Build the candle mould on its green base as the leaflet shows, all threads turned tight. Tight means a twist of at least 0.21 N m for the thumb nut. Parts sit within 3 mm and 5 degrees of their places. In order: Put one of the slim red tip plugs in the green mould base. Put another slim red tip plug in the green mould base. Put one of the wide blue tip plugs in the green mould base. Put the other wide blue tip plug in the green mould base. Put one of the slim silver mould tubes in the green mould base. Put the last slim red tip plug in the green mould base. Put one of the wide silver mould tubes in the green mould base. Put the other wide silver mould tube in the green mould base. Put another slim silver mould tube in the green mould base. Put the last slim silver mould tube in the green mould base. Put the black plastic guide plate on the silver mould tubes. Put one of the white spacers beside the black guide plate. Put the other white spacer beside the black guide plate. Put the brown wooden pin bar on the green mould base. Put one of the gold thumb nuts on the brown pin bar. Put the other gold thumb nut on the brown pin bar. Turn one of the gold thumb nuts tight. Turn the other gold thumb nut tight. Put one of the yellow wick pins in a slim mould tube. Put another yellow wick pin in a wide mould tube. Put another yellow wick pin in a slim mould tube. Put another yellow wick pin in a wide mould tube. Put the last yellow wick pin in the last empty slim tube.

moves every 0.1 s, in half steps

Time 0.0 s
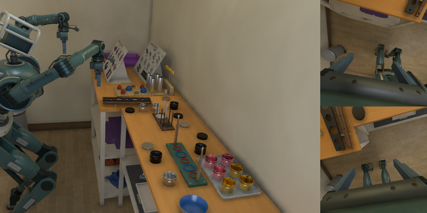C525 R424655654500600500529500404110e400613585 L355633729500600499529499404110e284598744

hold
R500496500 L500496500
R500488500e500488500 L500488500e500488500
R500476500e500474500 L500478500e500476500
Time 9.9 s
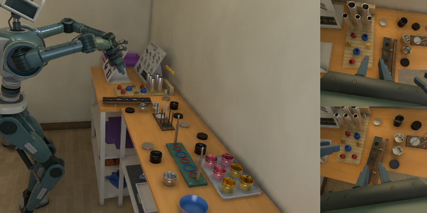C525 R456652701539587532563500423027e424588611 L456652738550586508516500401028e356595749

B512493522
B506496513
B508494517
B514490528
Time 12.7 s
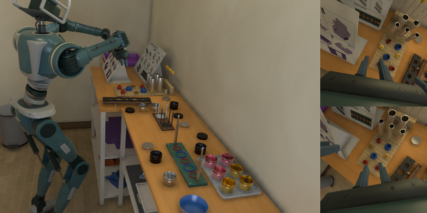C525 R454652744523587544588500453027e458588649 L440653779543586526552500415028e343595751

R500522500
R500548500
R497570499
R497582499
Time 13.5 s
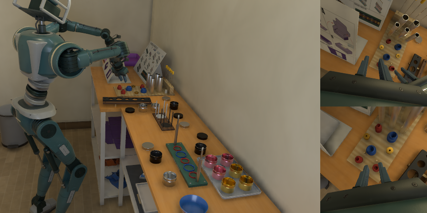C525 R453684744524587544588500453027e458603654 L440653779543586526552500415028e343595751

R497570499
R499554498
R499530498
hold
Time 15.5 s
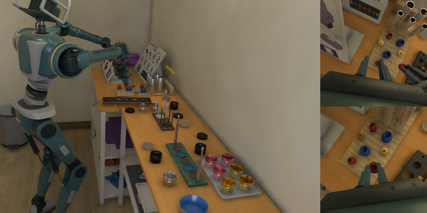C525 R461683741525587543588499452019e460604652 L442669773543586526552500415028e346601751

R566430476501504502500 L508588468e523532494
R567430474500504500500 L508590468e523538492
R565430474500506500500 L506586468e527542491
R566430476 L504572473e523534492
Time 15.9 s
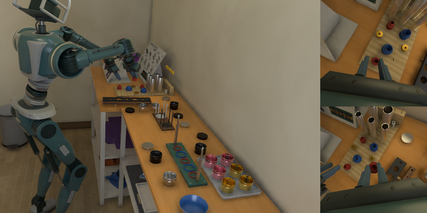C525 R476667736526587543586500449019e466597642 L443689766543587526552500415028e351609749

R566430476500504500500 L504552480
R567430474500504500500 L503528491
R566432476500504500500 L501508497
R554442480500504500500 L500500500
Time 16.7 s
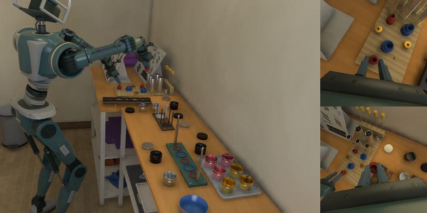C525 R494648729527587542584500446019e470590632 L444694764543586526552500415028e353612748

hold
L500502500
L506510500498500501500
L512522498
L510528499
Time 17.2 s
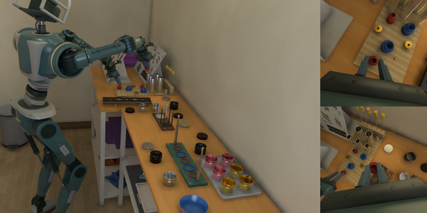C525 R494648729527587542584500446019e470590632 L445696764542587526552500415028e355615747

L504528501
L500516500
hold
hold
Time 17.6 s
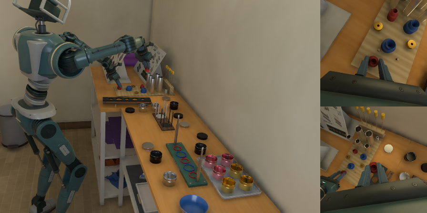C525 R494648729527587542584500446019e470590632 L446700764543587526552500415028e356617747

hold
L500502500500500500472
hold
L500500500
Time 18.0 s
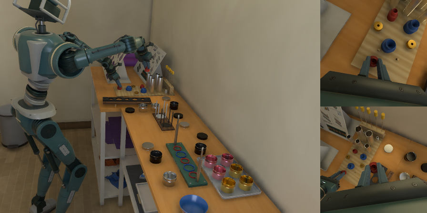C525 R494648729527587542584500446019e470590632 L446700764543587526552500415020e356617747

hold
L500484500500498500500
L500456500
L498434494500490500500e494454506
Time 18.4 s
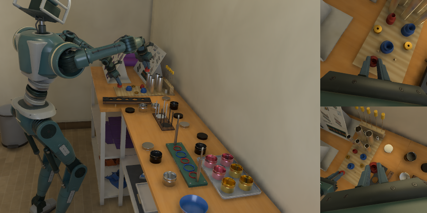C525 R494648729527587542584500446019e470590632 L446694764542587527554500416020e355615747

L497428484500474500500e504446499
R500500500 L497432478500466500500e511454494
L497438478500464500500e513456489
L495440478502462499500e516458486
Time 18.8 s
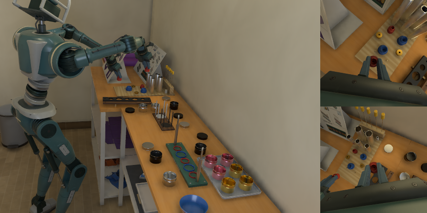C525 R494648729527587542584500446019e470590632 L445679759534587536574499432020e356604746

L492442477503462501500
L494440477500462500500
L494442477500462500500
L494442477500464500500
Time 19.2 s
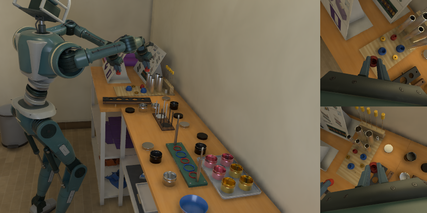C525 R494648729527587542584500446019e470590632 L443666754522587545590500456020e360596743

L494442477500464500500e523466475
L494442477500462500500e526464470
L494442475500462500500
L494448477500466500500
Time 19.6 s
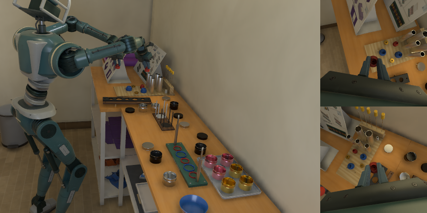C525 R494648729527587542584500446019e470590632 L442653748509587549599500483020e365589737

L496456480502472499500
L498470486502482499500
L498486494501492502500
hold
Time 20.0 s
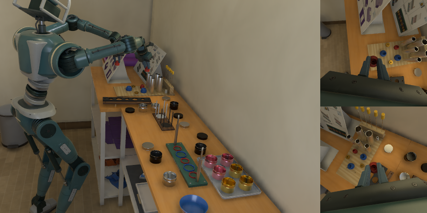C525 R494648729527587542584500446019e470590632 L441648746502587550600500495020e368586734

hold
hold
B500498495
B500491483
B500483468
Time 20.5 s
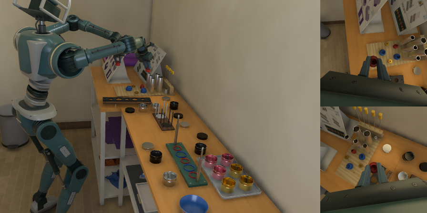C525 R497648725529587541583499444019e471590628 L444648743504587550600500493020e371586732

B500477458
B500476456
L500500500 B500481463
B500489478
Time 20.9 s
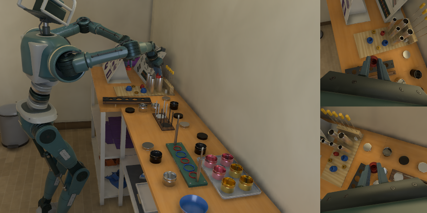C525 R515648698533587538575500434019e477590606 L466648723509586549598501480020e391586722

B500495489
B502492485
B503484470
B504477457
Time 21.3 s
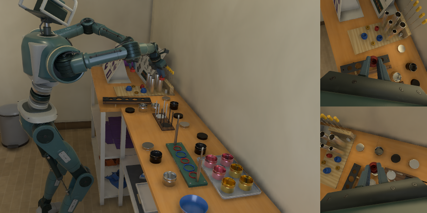C525 R522648687536587535571499429019e479590596 L474648714513587548597500474020e400586717

B504476454
B503480461
L497500505499500498500 B502488477
B501494489
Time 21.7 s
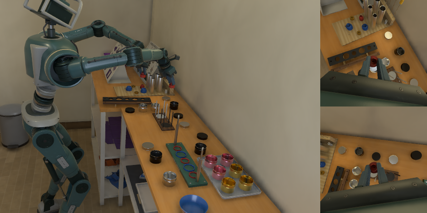C525 R535648660539587531562500422019e481590576 L491648693518586547593500463020e417586706

B503492484
B505485468
B507478456
B508477454
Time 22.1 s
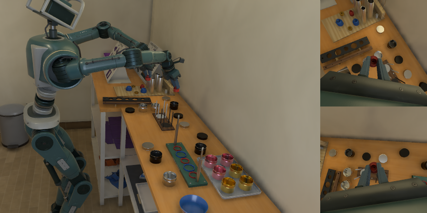C525 R543648642542587527555500417019e482590563 L502648679523587545589500455020e429586697

B507481462
B504489479
B502494489
B505491480
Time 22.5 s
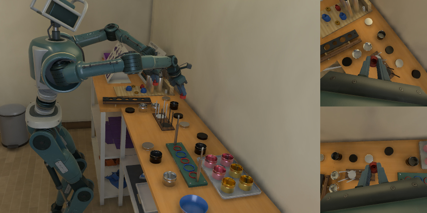C525 R549648623544587524548500412019e482590549 L511648663526586543586500448020e440586687

B509484463
B511478453
L502500493 B511478454
B509484467
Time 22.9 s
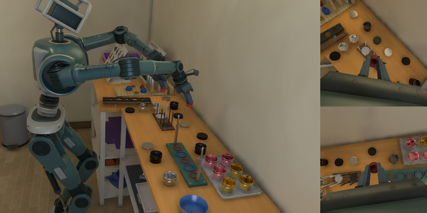C525 R557648594546587518537500407019e481590529 L524648638531586540578500438020e457586672

B504493484
B504495487
B508489473
B513482458
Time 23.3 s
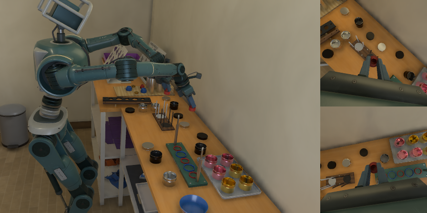C525 R559647581548587514530499405019e480590520 L529648627534587536574499433020e465586664

B515479452
B514481458
B509489474
B504495487
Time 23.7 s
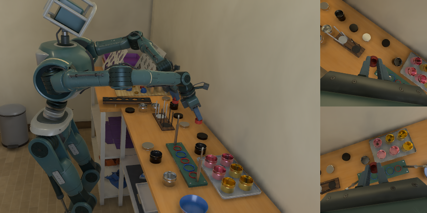C525 R564648551549587510519500402019e477590502 L539648601538586533565500424020e480586646

B506494482
B512489467
B517484454
B518482453
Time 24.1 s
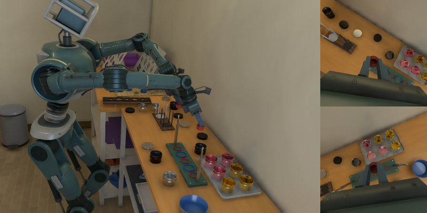C525 R564648532550587504510500400019e473590491 L545648584541587529558500419020e489586634

B515486463
B507493482
hold
hold
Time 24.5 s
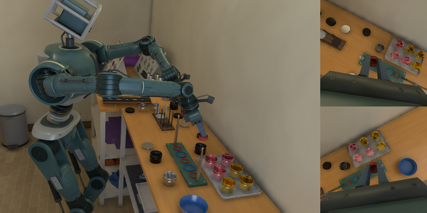C525 R564648516550587501503500400019e470590481 L548648569543586526552500415020e496586623

hold
hold
hold
hold
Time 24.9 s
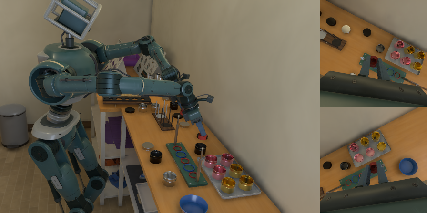C525 R564648517550587501503500400019e470590481 L548648570543586526552500415020e496586624

R498524501 L498524501
R497552499 L497554499
R499578498 L499578498
R497590499 L499588498
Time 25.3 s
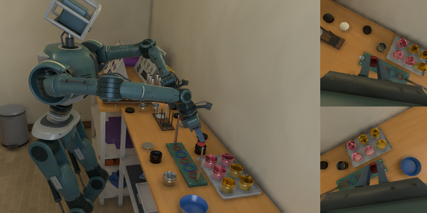C525 R563658516550587501503500400019e471594481 L548658569543586526553500415020e498592623

R496596499498500501500 L497596499499500503500e508546485
R496596499 L497596499
R497594499 L497594499
R497592497 L497592499
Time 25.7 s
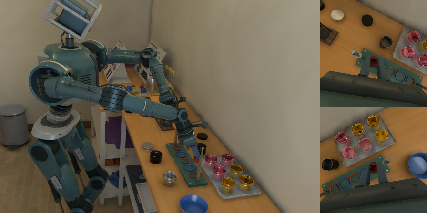C525 R563680516549587500502499400019e474605483 L547680569542587526553500415020e499603620

R497578499 L497580499500502500500
R497560499 L497562499e498532488
R497532499e505512509 L498532501
hold
